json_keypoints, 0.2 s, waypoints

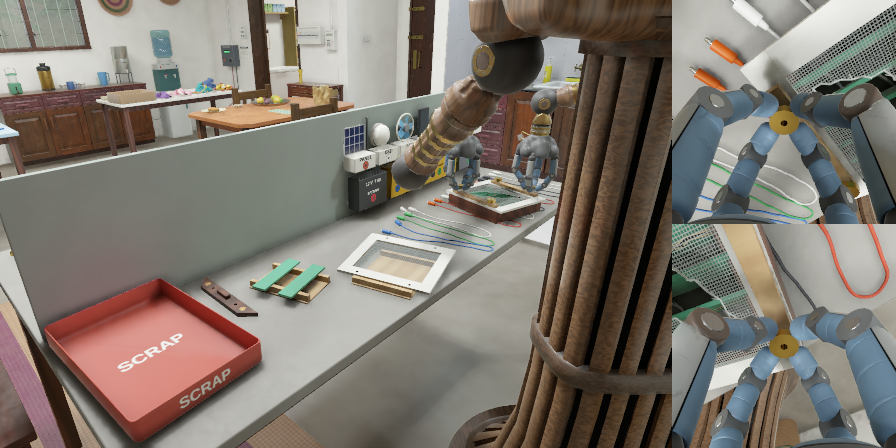R 676 -121 885, -1 0 -100, -60 -80 0, 23, tips 0 -22 178, 22 -1 178, 0 21 178, -21 0 178. L 715 119 885, 0 0 -100, 61 -79 0, 23, tips 0 22 178, 21 0 178, 0 -21 179, -21 0 178. Base. Camera -799 576 1397, 92 -1 -39, -2 -100 -3
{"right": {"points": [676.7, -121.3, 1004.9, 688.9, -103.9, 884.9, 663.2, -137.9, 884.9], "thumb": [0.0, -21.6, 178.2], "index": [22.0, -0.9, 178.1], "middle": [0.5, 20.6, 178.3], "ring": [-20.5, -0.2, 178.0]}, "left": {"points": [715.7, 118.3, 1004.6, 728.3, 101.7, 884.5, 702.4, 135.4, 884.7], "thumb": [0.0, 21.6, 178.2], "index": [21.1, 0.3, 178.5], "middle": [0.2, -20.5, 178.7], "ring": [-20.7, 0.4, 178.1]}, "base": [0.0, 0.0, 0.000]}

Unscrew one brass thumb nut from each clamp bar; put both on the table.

{"right": {"points": [685.9, -128.2, 1043.5, 698.1, -121.4, 923.4, 672.9, -134.2, 923.5], "thumb": [-1.0, -17.1, 176.2], "index": [18.0, 0.2, 176.2], "middle": [-0.5, 15.2, 175.3], "ring": [-15.9, 0.1, 175.3]}, "left": {"points": [710.9, 127.6, 1043.4, 713.8, 113.9, 923.4, 708.8, 141.1, 923.4], "thumb": [0.0, 19.4, 177.2], "index": [15.5, 0.4, 176.1], "middle": [0.4, -15.8, 176.4], "ring": [-14.2, -0.5, 175.1]}}
